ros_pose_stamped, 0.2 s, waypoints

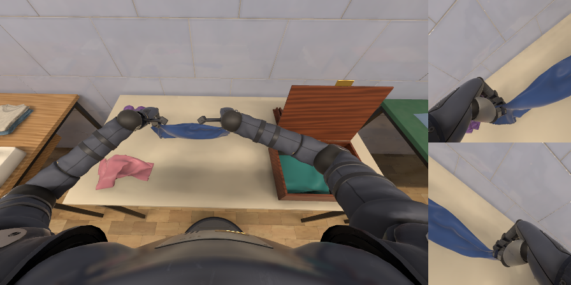R 577 -46 153, 14 0 -99, 99 -2 14, 0, tips 15 37 125, 20 48 125, 4 49 125, -13 47 122, -28 49 109. L 580 262 152, 15 1 -99, -99 1 -15, 0, tips 14 -38 125, 20 -49 125, 4 -51 126, -13 -47 122, -28 -49 110. Base. Head 0 57. Camera 120 0 709, 54 0 -84, 0 -100 0
right_pose: {position: {x: 0.5772, y: -0.0457, z: 0.1525}, orientation: {x: 0.711, y: 0.700, z: 0.049, w: 0.049}}
right_gripper: {position: 0.0000}
right_thumb: {thumb_x: 0.0146, thumb_y: 0.0369, thumb_z: 0.1249}
right_index: {index_x: 0.0201, index_y: 0.0484, index_z: 0.1249}
right_middle: {middle_x: 0.0041, middle_y: 0.0489, middle_z: 0.1251}
right_ring: {ring_x: -0.0127, ring_y: 0.0468, ring_z: 0.1217}
right_little: {little_x: -0.0278, little_y: 0.0493, little_z: 0.1095}
left_pose: {position: {x: 0.5801, y: 0.2619, z: 0.1522}, orientation: {x: -0.702, y: 0.709, z: -0.048, w: 0.055}}
left_gripper: {position: 0.0000}
left_thumb: {thumb_x: 0.0145, thumb_y: -0.0379, thumb_z: 0.1253}
left_index: {index_x: 0.0204, index_y: -0.0494, index_z: 0.1253}
left_middle: {middle_x: 0.0036, middle_y: -0.0507, middle_z: 0.1255}
left_ring: {ring_x: -0.0128, ring_y: -0.0473, ring_z: 0.1218}
left_little: {little_x: -0.0280, little_y: -0.0487, little_z: 0.1096}
base: {forward: 0.0000, left: 0.0000, turn_left: 0.000}
head: {pan: -0.001, tilt: 0.999}

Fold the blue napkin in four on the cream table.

right_pose: {position: {x: 0.5513, y: -0.0455, z: 0.1349}, orientation: {x: 0.710, y: 0.699, z: 0.063, w: 0.063}}
right_thumb: {thumb_x: 0.0186, thumb_y: 0.0675, thumb_z: 0.1112}
right_index: {index_x: 0.0193, index_y: 0.0329, index_z: 0.1183}
right_middle: {middle_x: 0.0047, middle_y: 0.0422, middle_z: 0.1214}
right_ring: {ring_x: -0.0127, ring_y: 0.0473, ring_z: 0.1217}
right_little: {little_x: -0.0277, little_y: 0.0493, little_z: 0.1095}
left_pose: {position: {x: 0.5544, y: 0.2621, z: 0.1351}, orientation: {x: -0.701, y: 0.707, z: -0.062, w: 0.068}}
left_thumb: {thumb_x: 0.0186, thumb_y: -0.0699, thumb_z: 0.1107}
left_index: {index_x: 0.0192, index_y: -0.0321, index_z: 0.1176}
left_middle: {middle_x: 0.0046, middle_y: -0.0423, middle_z: 0.1212}
left_ring: {ring_x: -0.0128, ring_y: -0.0472, ring_z: 0.1218}
left_little: {little_x: -0.0279, little_y: -0.0487, little_z: 0.1096}
